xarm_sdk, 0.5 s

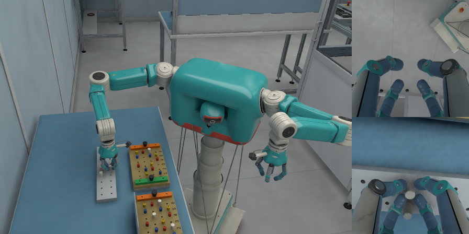R 484 -305 40, -1 0 -100, 100 -2 -1, 19, tips 0 -16 123, 16 0 124, 0 16 123, -16 0 124. L 418 353 243, 1 0 -100, 0 -100 0, 32, tips 0 22 123, 22 0 123, 0 -23 124, -23 0 123. Base. Camera 1323 415 1045, -74 -36 -56, -46 89 4
right.set_servo_cartesian([484.3, -305.4, 40.0, -179.6, 0.0, 88.9])
right.set_gripper_position(126)
right.move_thumb(0.0, -15.8, 123.2)
right.move_index(16.3, 0.0, 123.8)
right.move_middle(0.0, 16.3, 123.2)
right.move_ring(-15.9, 0.0, 123.6)
left.set_servo_cartesian([418.3, 353.0, 243.1, -179.9, -0.4, 0.1])
left.set_gripper_position(215)
left.move_thumb(0.0, 22.5, 123.0)
left.move_index(22.3, 0.0, 123.3)
left.move_middle(0.0, -22.9, 123.5)
left.move_ring(-22.9, 0.0, 123.0)
base.move(0.0, 0.0, 0.0)

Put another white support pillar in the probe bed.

right.set_servo_cartesian([484.3, -305.6, 40.1, -179.6, 0.0, 88.9])
right.set_gripper_position(0)
right.move_thumb(0.0, -10.1, 121.7)
right.move_index(7.3, 0.0, 121.7)
right.move_middle(0.0, 8.9, 121.2)
right.move_ring(-8.0, 0.0, 121.4)
left.set_servo_cartesian([418.1, 353.0, 243.2, -179.9, -0.4, 0.1])
left.set_gripper_position(216)
left.move_index(22.4, 0.0, 123.2)
left.move_middle(0.0, -23.0, 123.5)
left.move_ring(-23.0, 0.0, 122.9)
